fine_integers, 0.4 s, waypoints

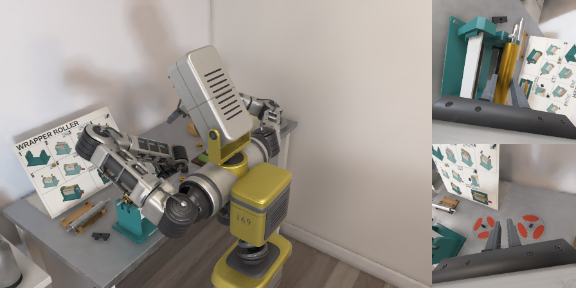R 536 -277 1085, 59 39 -71, 55 -83 0, 14. L 378 52 997, 63 26 -73, 75 0 66, 29. Base. Camera -452 732 1794, 51 -69 -51, -81 -59 -1
53620,-27716,108533,-26038,-7846,-10781,1406,37755,5158,99723,17840,19680,9450,2924,0,0,0

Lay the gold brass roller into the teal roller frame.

53597,-27721,108549,-26035,-7847,-10788,1406,37788,5175,98855,17824,19665,9472,1925,1,-2,2
